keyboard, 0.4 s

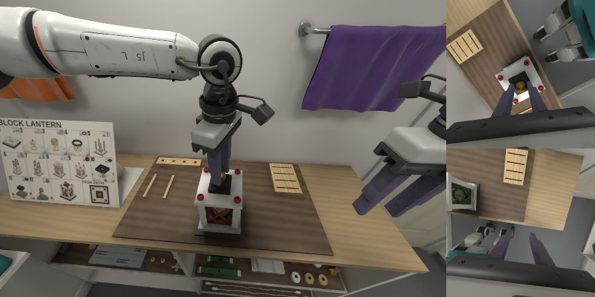R 295 279 157, 0 100 0, 100 0 -7, 50. L -7 309 266, 0 100 0, -44 0 -90, 36. Base. Head 4 40. Camera 1376, 0 64 77, 100 0 0

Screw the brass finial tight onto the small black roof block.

L> x36
